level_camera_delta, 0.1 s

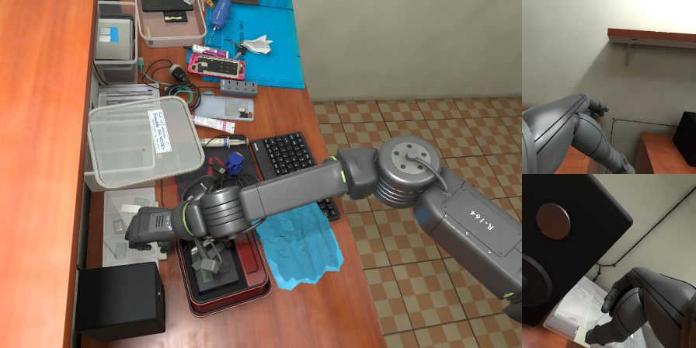R -116 659 214, -29 96 -1, -96 -29 -4, 19, tips 15 -1 104, 17 29 90, 4 32 88, -9 30 85, -17 32 79. L 127 470 -201, -51 66 55, 82 16 56, 81, tips 13 10 103, 18 -89 104, 3 -89 105, -11 -90 102, -24 -88 86. Camera 725, 14 85 50, 99 -16 0

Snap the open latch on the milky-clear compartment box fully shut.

R499524499500500489501t500500500i500500500m500500500l501500500 L500500500500500500500
